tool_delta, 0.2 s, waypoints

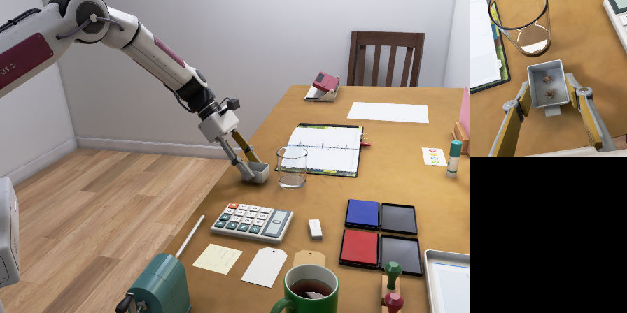R 14 481 999, 55 79 -26, -43 0 -90, 52. Camera 519, -3 41 91, 100 6 0

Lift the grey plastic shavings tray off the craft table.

R523499473500500500496
